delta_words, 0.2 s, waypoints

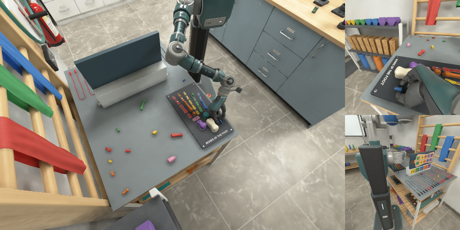R 256 865 443, 28 80 -53, -87 -2 -49, 10, tips 15 29 124, 15 64 126, 6 44 73, -10 41 65, -21 40 58. Base. Camera 1692, -2 88 48, 100 2 0

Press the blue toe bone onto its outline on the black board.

R right 1 up 20 near 2 ccw 1 open 3t500498501i500503500m500500500r500500500l500499501 B500500500
